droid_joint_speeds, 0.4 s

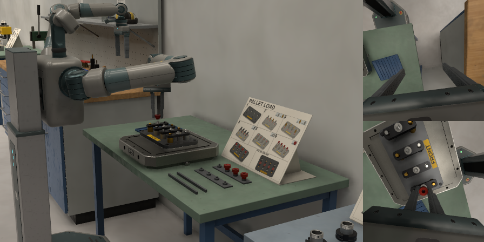R joints 102 37 -93 125 -80 88 -152, 474 -137 166, 0 0 -100, -87 50 0, 29. L joints -22 132 29 89 128 -91 18, 540 469 393, 0 0 -100, 0 100 0, 128. Torso joints 625. Base. Camera -513 -2217 703, 46 86 -24, 88 -47 0

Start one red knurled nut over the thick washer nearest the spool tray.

[-0.03, 0.00, -0.02, 0.01, -0.04, -0.02, 0.00, 1.00, 0.00, 0.00, 0.00, 0.00, 0.00, 0.00, 0.00, 0.00, 0.000, 0.000, 0.000, 0.000]
